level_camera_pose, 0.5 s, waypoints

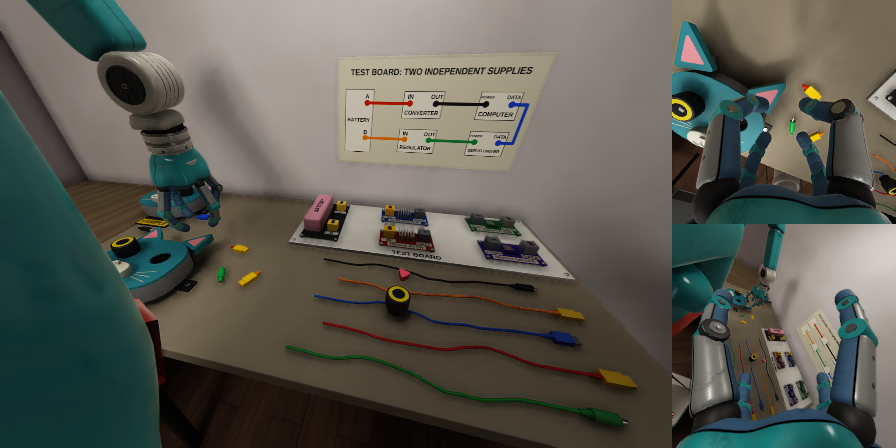R 230 -144 -21, -67 18 71, 74 11 67, 126, tips 0 -73 123, 72 0 123, 0 72 123, -72 0 123. L -256 210 372, -2 100 8, 42 -7 90, 48, tips 0 31 123, 31 0 123, 0 -31 124, -31 0 123. Base. Head 46 31. Camera 310, 0 52 85, 100 0 0
R557464245433518571574511567126t500500500i500500500m500500500r500500500 L436552343498600508542493590048t500500500i500500500m500500500r500500500 B500500500 E500500

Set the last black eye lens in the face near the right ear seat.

R558464245 L473552344509597521483481597048t500500501 E501500
